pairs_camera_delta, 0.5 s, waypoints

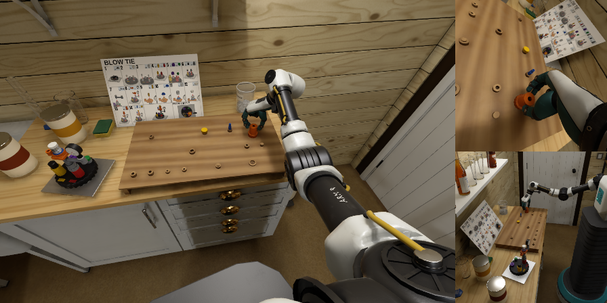R 107 -106 825, 0 67 75, -92 -30 27, 32, tips 15 23 125, 24 71 125, 6 70 126, -10 40 66, -21 39 60. Base. Head -21 48. Camera 1548, 0 -67 -75

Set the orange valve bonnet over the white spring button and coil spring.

position x=+1 y=+0 z=+0 grip=-21 thumb thumb_x=+0 thumb_y=+10 thumb_z=-2 index index_x=-1 index_y=-7 index_z=-1 middle middle_x=+0 middle_y=-8 middle_z=-1 ring ring_x=+0 ring_y=+0 ring_z=-1 little little_x=+0 little_y=+0 little_z=+0 | base forward=+0 left=+0 turn_left=+0.0
